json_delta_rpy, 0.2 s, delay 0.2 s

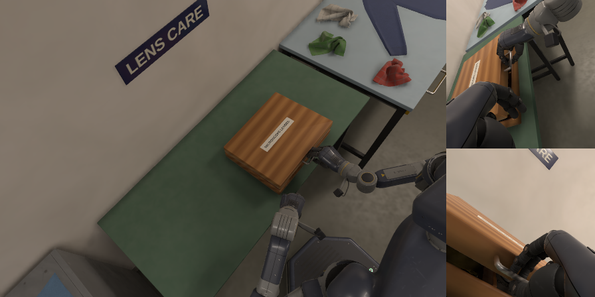R 448 -162 90, 66 3 -75, 75 3 66, 4, tips 15 37 124, 24 57 125, 6 56 125, -9 41 66, -21 39 60. L 324 89 170, 0 -1 -100, -42 91 0, 52, tips 15 -13 125, 24 -80 125, 6 -80 125, -10 -40 66, -21 -39 59. Base. Camera 193 391 1224, 42 -24 -87, -65 -75 -11

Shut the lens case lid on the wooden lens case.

{"right": {"position": {"x": -0.2, "y": -0.3, "z": -4.9}, "grip": 0.03}}
